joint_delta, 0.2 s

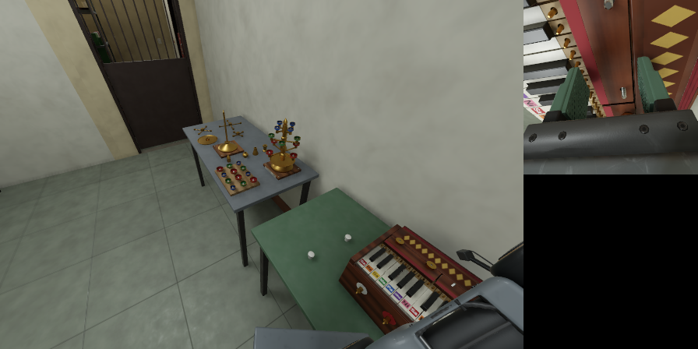R joints 66 27 104 0 49 -100, 239 -413 198, -1 0 -100, 55 -83 0, 56. Torso joints 472. Base. Camera 26 170 792, 78 4 -62, 5 -100 0

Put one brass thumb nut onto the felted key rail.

R500480491500529500500 B500500500
